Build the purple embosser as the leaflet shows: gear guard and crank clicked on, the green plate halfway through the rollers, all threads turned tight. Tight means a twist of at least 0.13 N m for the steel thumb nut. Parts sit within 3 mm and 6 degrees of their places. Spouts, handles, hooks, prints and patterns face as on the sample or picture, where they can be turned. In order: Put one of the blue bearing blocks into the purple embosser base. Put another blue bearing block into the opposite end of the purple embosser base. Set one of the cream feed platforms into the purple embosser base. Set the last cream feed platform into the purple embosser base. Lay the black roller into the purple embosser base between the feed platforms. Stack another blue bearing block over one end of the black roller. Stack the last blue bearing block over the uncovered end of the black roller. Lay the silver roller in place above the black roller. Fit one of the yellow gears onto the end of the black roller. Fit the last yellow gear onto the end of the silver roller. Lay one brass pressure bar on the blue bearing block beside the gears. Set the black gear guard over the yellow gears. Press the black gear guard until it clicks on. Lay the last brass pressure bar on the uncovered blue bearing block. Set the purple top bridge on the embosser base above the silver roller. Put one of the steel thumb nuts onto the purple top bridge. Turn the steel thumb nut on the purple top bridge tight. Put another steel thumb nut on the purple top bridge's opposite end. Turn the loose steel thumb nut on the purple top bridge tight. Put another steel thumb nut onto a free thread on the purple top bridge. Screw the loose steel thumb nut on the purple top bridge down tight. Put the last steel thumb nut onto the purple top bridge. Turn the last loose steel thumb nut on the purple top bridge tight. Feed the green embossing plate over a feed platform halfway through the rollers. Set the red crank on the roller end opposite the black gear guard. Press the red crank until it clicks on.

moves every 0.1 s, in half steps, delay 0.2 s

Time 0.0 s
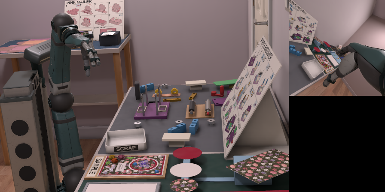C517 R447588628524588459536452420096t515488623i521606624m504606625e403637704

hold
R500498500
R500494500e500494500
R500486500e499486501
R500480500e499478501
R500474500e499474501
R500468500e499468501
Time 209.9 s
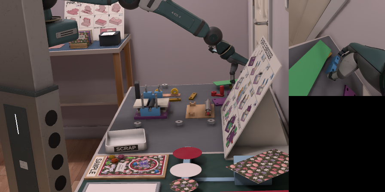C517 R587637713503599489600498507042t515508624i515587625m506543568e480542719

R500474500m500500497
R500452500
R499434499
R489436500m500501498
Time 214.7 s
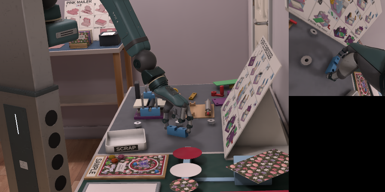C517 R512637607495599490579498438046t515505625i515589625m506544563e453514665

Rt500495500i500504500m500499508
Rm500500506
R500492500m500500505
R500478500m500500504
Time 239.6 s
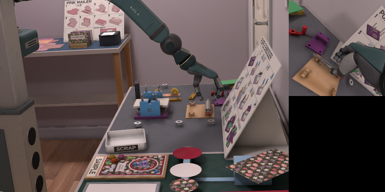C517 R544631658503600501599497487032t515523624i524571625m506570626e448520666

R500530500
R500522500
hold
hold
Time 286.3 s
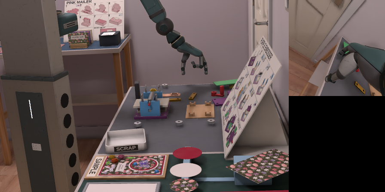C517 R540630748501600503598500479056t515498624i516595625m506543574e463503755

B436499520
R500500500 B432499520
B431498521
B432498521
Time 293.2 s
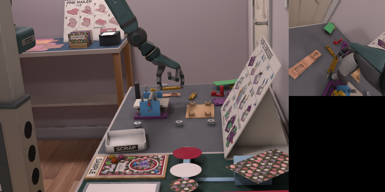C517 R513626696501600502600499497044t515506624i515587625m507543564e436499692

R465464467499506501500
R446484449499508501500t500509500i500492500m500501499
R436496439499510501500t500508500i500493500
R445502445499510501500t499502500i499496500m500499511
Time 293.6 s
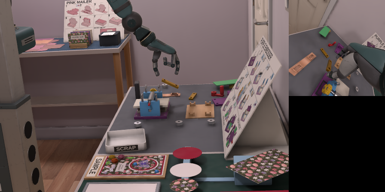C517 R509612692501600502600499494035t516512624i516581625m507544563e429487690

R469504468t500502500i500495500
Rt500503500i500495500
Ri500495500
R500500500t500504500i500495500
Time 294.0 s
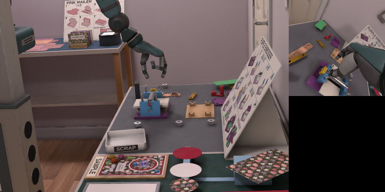C517 R498612681501600501599499488026t515517624i515575625m507543571e426483685

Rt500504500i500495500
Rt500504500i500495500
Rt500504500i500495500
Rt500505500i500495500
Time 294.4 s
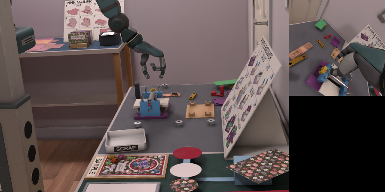C517 R498612681500600501599500488018t515522624i515568625m507543574e426483685

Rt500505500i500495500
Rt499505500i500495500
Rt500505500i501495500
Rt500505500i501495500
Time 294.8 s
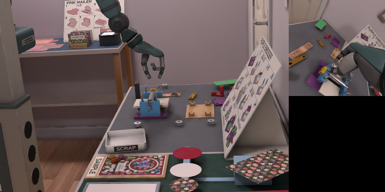C517 R498612681500600501599500488011t515526624i515563626m507543574e426483685

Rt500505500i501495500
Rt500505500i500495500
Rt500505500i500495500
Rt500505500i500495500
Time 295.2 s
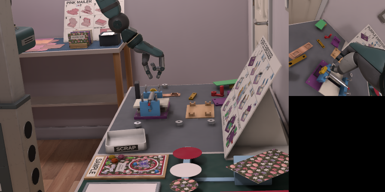C517 R498612681500600501599500488002t515533625i516556626m507543574e426483685

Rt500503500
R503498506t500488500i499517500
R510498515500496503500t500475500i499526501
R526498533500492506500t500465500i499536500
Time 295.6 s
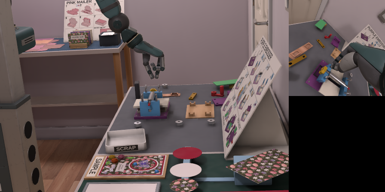C517 R498612681500600501599500488000t515538625i516552626m507543574e426483685

R542500551500488508500t500471500i500531499
R554500568500486511500t500482499
R562500578500484511500t500492499i500509499
R562502580500484511500
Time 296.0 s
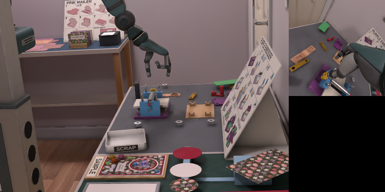C517 R503612688496600501600504494043t515506625i515586627m507543574e428485688

R557504576500486511500
R545514560500490508500
R532530542499492504500
R518552525500496503500
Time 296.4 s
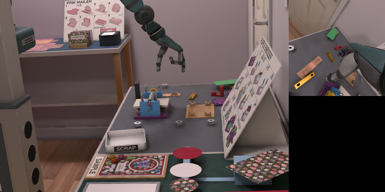C517 R517613706486599499599514506056t515498624i515595626m507543574e434496697

R506570511
R500566503
R500548500
R500526500
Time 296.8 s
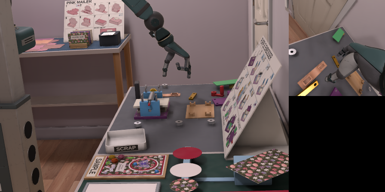C517 R520623710484599499598517508056t515498624i515595626m507543574e438505699

hold
hold
hold
R500500500
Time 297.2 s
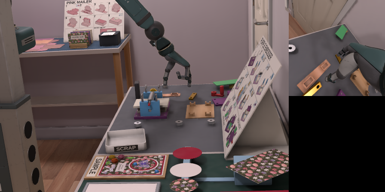C517 R520630710484599499598516508056t515498624i515595626m507543574e440510699

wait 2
R500502500
R500516500
R500532500
R503538500
R507532498
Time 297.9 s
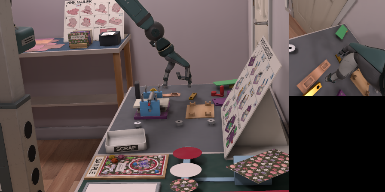C517 R520631710484599499598516508056t515498624i515595626m507543574e440511699

R518518498
R530506498
R538500495
R539500488500502500500
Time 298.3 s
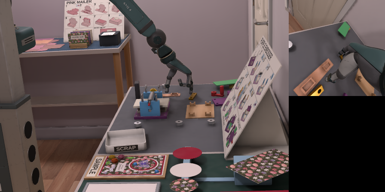C517 R523638710484599499598516508056t515498624i515595626m507543574e442519699

R536500482500504500500
R535500478501504499500
R529500472500504497500
R523500472500504500500
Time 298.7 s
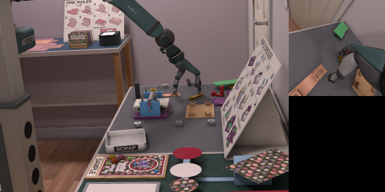C517 R530638708483599499598517507056t515498624i515595626m507543574e443525698

R516494480500504500500
R508490491
R504480498501500496500
R503474497500498492500
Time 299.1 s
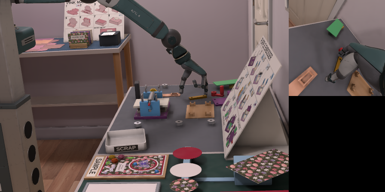C517 R536637702484599500599516503056t515498624i515595626m507543574e443530695

R504478490498496484500
R505482486497494480500
R504488487495496482500
R503494491497496486500
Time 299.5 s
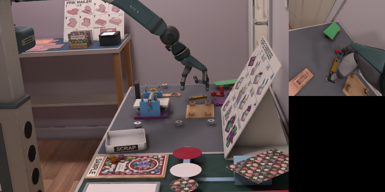C517 R537633701490600499599510505056t515498624i515595626m507543574e443525695

R501498496
R500500497
hold
hold
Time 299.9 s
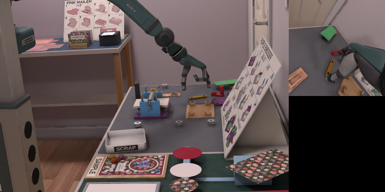C517 R538632699501600496600500507056t515498624i515595626m507543574e443521694

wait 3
R503498508499498499500
R506498520497494500500
R509498531496488499500
R512496536493486499500
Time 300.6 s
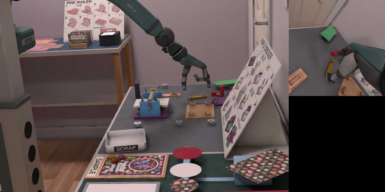C517 R539631700501600496600499509056t515498624i515595626m507543574e443521694

R511494529496488499500
R505496521497492500500
R503498511
R502500504
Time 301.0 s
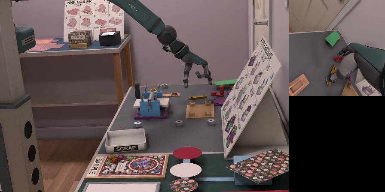C517 R541631706502600492599499517056t515498624i515595626m507543574e443523697

hold
hold
B499500500
B491500500
B479500500
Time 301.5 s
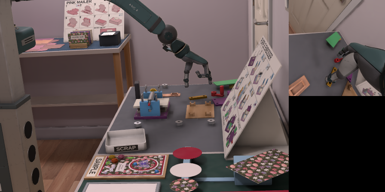C517 R541630707502600492598500518056t515498624i515595626m507543574e443524698

B472500500
B477500500
hold
hold
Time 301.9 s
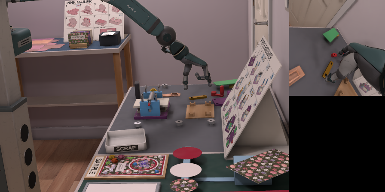C517 R539630697502600492598500518056t515498624i515595626m507543574e441524688

hold
hold
hold
hold
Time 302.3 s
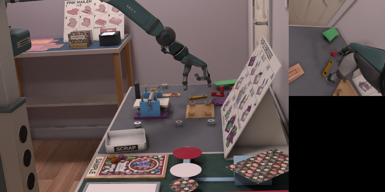C517 R539631698502600492598500518056t515498624i515595626m507543574e441524688

hold
hold
R499504499
R499506499
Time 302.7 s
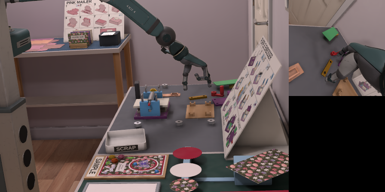C517 R539630698502600492598500518056t515498624i515595626m507543574e441524688

hold
R501500499
hold
hold
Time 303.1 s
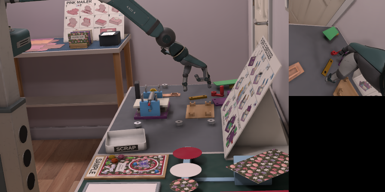C517 R539631697502600492598500518056t515498624i515595626m507543574e441525688

hold
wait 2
R500510500t500503500i500499500
R499522501t500508501i500495501m500500498
R499530501t500503500i500499500m499500500
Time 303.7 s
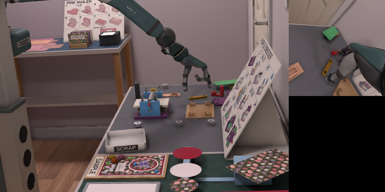C517 R539632697502600492598500518055t515499624i515595626m507543574e441525688

R500534500t500506500i500495500m500500499
R501530501t500499500i500501500m500500501
R500524500t500497500i500501500
Ri500503499
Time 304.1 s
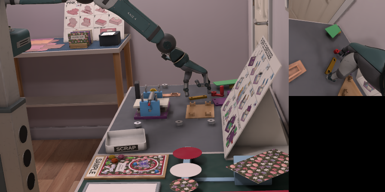C517 R539639698502600492598500518047t515505625i515591626m506543573e441532688

hold
R500500500
hold
hold
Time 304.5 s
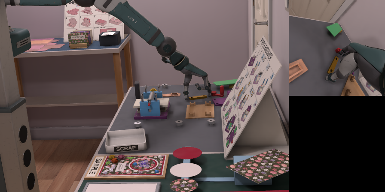C517 R539640698502600492598500518052t515501625i515594625m506543574e441533688

Rt500504500i500494500
hold
Ri500493500
Rt500504500i500494500
Rt500504500i500494500
Rt500501500i500497500
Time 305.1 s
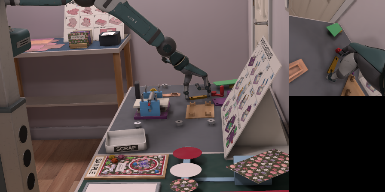C517 R539640698502600492598500518046t515504625i515586625m506543574e441533688

Rt500506500i500494500m500500498
Rt500508500i500492500m500500497
Rm500500497
Rt500509500i500491500m500500497
Ri501491500m500500497
Rm500500497
Rm500500497
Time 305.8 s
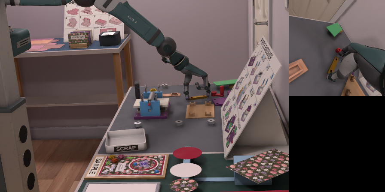C517 R539640698502600492598500518045t515504624i515585625m506544571e441533688

Rt500504500i500496500m500500499
Rt499500500i499500500m500500502
Rt500498500i500502500
Rt500496500i500504500
hold
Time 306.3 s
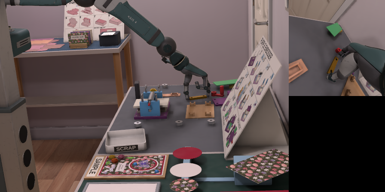C517 R539640698502600492598500518046t515503624i515586625m506543569e441533688

Rt500499500i500504500
Rt500502500m500500502
Rm500500503
Rm500500503
Rm500500503
hold
